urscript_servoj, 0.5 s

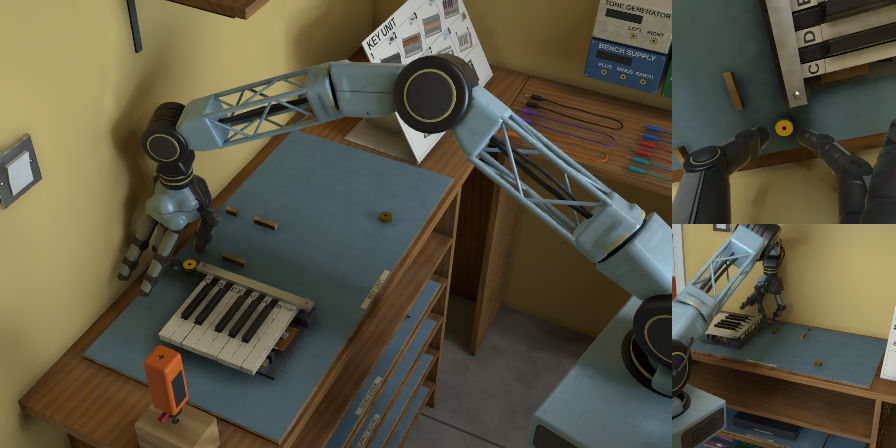R joints -4 60 32 59 -29 68 -56, 891 274 54, 0 1 -100, 3 100 1, 34, tips 0 -30 176, 30 125 157, 0 27 178, -30 125 157. Torso joints 446. Camera -124 1021 1223, 49 -57 -67, -76 -65 0
servoj([-0.0628, 1.0414, 0.5565, 1.0305, -0.5083, 1.1898, -0.9748])
rq_move(198)
set_thumb([0.000, -0.030, 0.176])
set_index([0.030, 0.125, 0.157])
set_middle([0.000, 0.027, 0.178])
set_ring([-0.030, 0.125, 0.157])
set_torso([0.446])

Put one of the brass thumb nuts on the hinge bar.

servoj([-0.0648, 1.0616, 0.5475, 1.0381, -0.5131, 1.1616, -0.9723])
rq_move(199)
set_thumb([0.000, -0.029, 0.176])
set_middle([0.000, 0.028, 0.178])
